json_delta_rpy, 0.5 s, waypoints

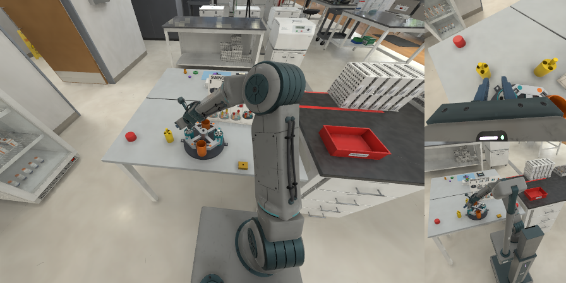R 555 395 153, 37 58 -72, 84 -54 -1, 28. Base. Head 6 50. Camera 0 158 690, 64 7 -76, 11 -99 0

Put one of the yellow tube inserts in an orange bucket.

{"arm": {"position": {"x": -10.4, "y": 76.7, "z": -0.6}, "rotation": {"roll": 3.3, "pitch": -2.3, "yaw": -0.1}, "grip": 0.34}}
